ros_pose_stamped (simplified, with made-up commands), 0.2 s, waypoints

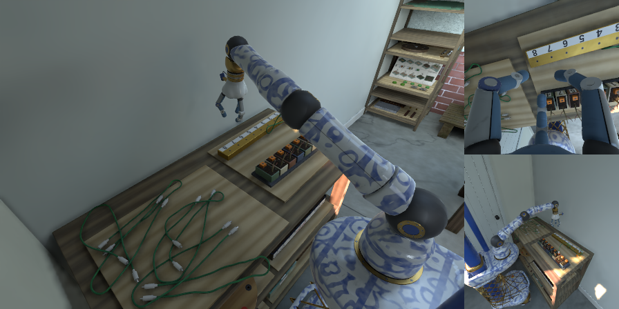R 696 -83 1052, 11 -1 -99, -71 -70 -8, 49, tips 0 -33 147, 28 16 146, -28 16 146. Base. Camera 95 518 1537, 56 -54 -63, -72 -70 -3
pose: {position: {x: 0.6965, y: -0.0828, z: 1.0524}, orientation: {x: -0.921, y: 0.386, z: -0.054, w: 0.020}}
gripper: {position: 0.0491}
thumb: {thumb_x: 0.0000, thumb_y: -0.0327, thumb_z: 0.1465}
index: {index_x: 0.0282, index_y: 0.0162, index_z: 0.1463}
middle: {middle_x: -0.0279, middle_y: 0.0165, middle_z: 0.1463}
base: {forward: 0.0000, left: 0.0000, turn_left: 0.000}

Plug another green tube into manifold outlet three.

pose: {position: {x: 0.6962, y: -0.0829, z: 1.0527}, orientation: {x: -0.921, y: 0.386, z: -0.054, w: 0.020}}
gripper: {position: 0.0493}
thumb: {thumb_x: 0.0000, thumb_y: -0.0325, thumb_z: 0.1466}
index: {index_x: 0.0283, index_y: 0.0162, index_z: 0.1463}
middle: {middle_x: -0.0282, middle_y: 0.0163, middle_z: 0.1462}
base: {forward: 0.0001, left: 0.0462, turn_left: 0.000}
